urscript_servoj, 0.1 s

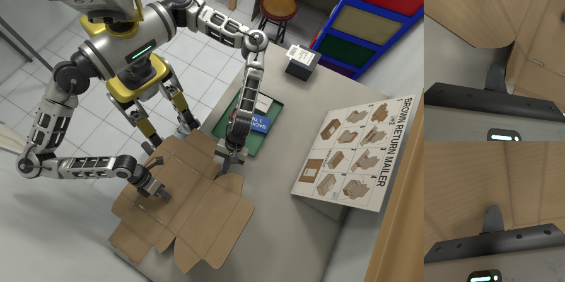R joints 32 62 -45 121 -139 62 -50, 474 -243 876, 62 15 -77, 75 19 64, 0. L joints 87 21 -102 78 -84 45 -11, 549 -18 890, 23 -49 -84, -90 -43 0, 0. Torso joints 393. Base. Camera 646 -188 1702, -25 25 -94, 68 74 1
servoj([0.5561, 1.0830, -0.7937, 2.1192, -2.4328, 1.0814, -0.8772]) # right
rq_move(255) # right
servoj([1.5208, 0.3618, -1.7723, 1.3556, -1.4620, 0.7834, -0.1843]) # left
rq_move(255) # left
set_torso([0.393])
set_base([0.000, 0.000, 0.0000])

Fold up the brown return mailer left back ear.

servoj([0.5510, 1.0682, -0.8104, 2.0909, -2.4262, 1.0799, -0.8908]) # right
rq_move(254) # right
servoj([1.5199, 0.3568, -1.7717, 1.3507, -1.4627, 0.7837, -0.1835]) # left
set_base([0.000, 0.000, -0.0005])
